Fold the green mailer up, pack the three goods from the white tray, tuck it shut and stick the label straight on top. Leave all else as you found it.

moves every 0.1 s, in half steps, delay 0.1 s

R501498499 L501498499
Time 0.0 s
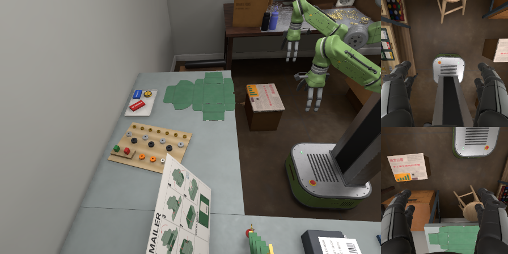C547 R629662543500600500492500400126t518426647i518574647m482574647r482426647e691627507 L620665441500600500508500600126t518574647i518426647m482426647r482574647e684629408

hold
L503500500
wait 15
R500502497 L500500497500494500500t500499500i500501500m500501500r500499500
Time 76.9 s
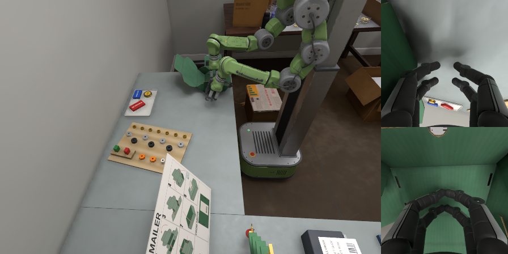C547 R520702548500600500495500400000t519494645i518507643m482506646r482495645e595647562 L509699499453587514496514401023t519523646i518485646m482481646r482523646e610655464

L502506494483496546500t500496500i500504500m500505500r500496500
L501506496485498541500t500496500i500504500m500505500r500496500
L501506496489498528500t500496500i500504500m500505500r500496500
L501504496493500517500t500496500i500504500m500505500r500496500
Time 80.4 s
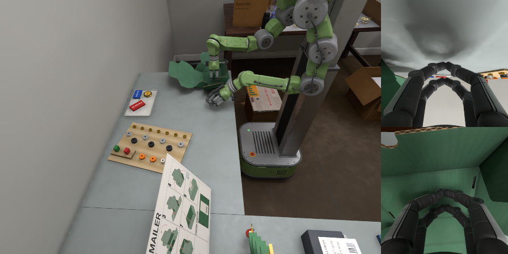C547 R519705548501600494495494400000t519494645i518506643m482507646r482495645e595648563 L508699487424565502497500400000t518510645i518494644m482493644r482508644e626654458

R503516503486500501500 L487410512500494449500
R503518503483500501500 L484416521500494446500
R503518503484500500500 L481430539499494443500
R503516503486500501500 L479446556499496443500
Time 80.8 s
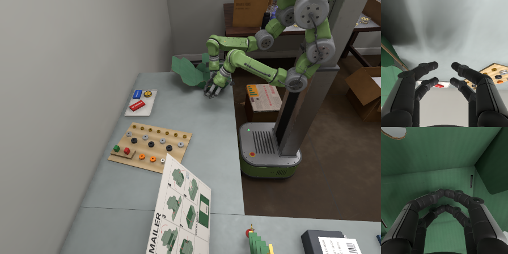C547 R520708548500599483495483402000t519494645i518506643m482507646r482496645e596649564 L506681490452588500501500400026t518521646i518479646m482480647r482520647e600651468

R504516501t499502500 L477464571501498448500
R504516498496500499500t498503501 L475478579501498450500
Rt498503502 L475488579501498450500
Rt498503503e503506500 L476496578501500453500e397420550
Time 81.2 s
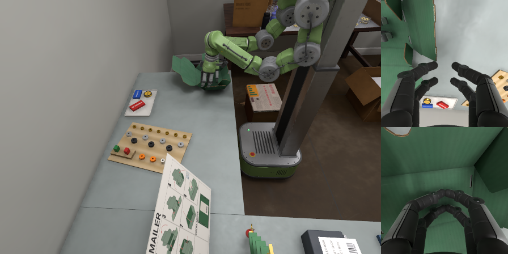C547 R520708549500597477495477403000t518496644i518508644m482508646r482496645e596650565 L502675505489599499503500400026t518521646i518479646m482479647r482521647e572638480

R504514498501500499500t498501503e503508500 L479510572503500457500e409426545
Rt499498502e503500500 L481522563503500463500e452466524
R505516497t500494502 L483532555502500467500e423464541
Rt500492501 L485536551501500469500e424458540
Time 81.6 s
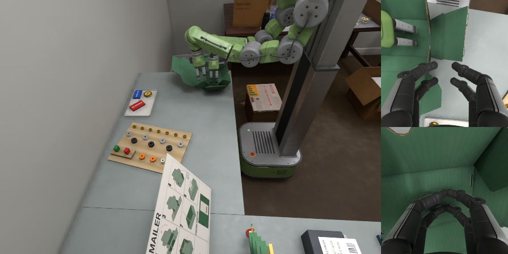C547 R519708549501597477495477403000t518499645i518511645m482507646r482496645e596649565 L498678520519598501503500400026t518521646i518479646m482479647r482521647e554626489

Rt501489500 L484540548501500472500
Rt501487501 L487542542503500476500
Rt501495501 L493524526502498486500
Rt500499503
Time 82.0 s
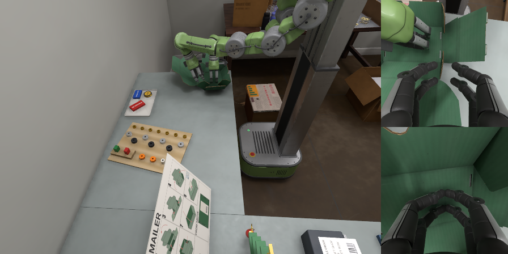C547 R519708548500597477495477403000t519493643i518506643m482507646r482497644e596651565 L495685530539592501503500400026t518521646i518479646m482479647r482521647e540617497

Rt500502505 L503504500
R507514498
L501506499t500498500i500502500m500503500r500497500
L508524497t500496500i500504500m500505500r500495500
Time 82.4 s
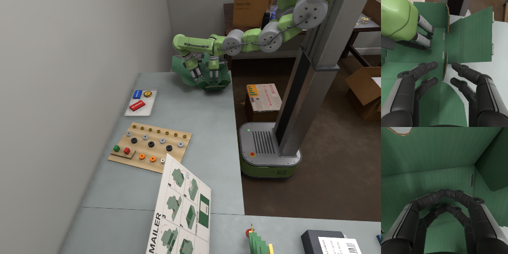C547 R519708549500597478495478403000t518497646i518508644m482508646r482497644e596650565 L496686530539592501503500400026t518521646i518479646m482479647r482521647e540618497

L518544495t500496500r500495500
L525552496t500496500i500504500m500505500r500495500
Rt500498502 L524548494t500496500i500504500m500505500r500495500
L515530495t500496500i500504500m500505500r500495500e508512497
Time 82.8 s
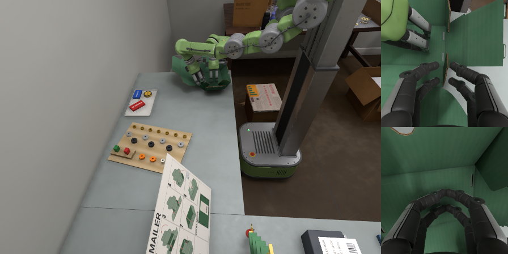C547 R519708549501597478495478403000t519497646i518509644m482508647r482497644e596650565 L500695530539592501503500400018t518516646i518483646m482484647r482515647e544624496

L505512497t500496500i500504500m500505500r500494500
Lt500496500i500504500m500505500r500494500
Lt500496500i500504500m500505500r500494500
Lt500496500i500504500m500505500r500494500
